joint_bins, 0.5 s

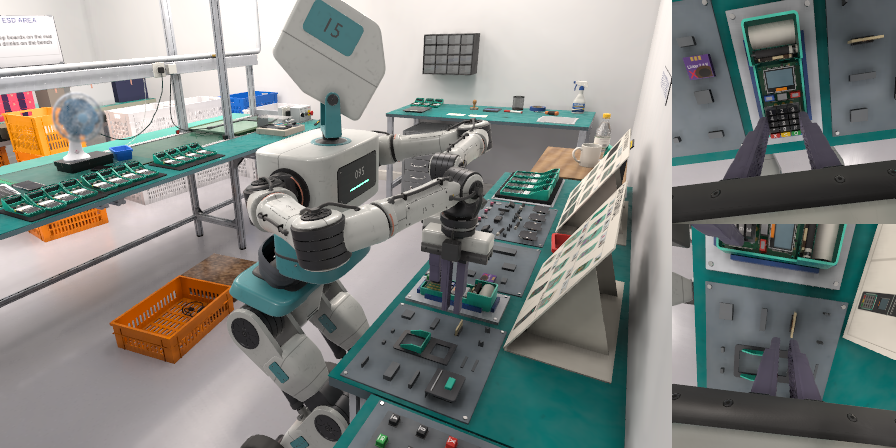R joints 99 39 -88 104 98 -95 -24, 443 -159 830, 0 0 -100, 100 -1 0, 13. L joints 101 13 -91 105 101 -89 90, 364 -5 815, 0 1 -100, -1 -100 -1, 44. Torso joints 193. Base. Camera 659 -983 1361, -47 79 -39, 87 50 -3

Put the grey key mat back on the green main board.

128 128 128 127 128 128 127 25 127 126 127 127 126 129 129 75 128 128 128 128
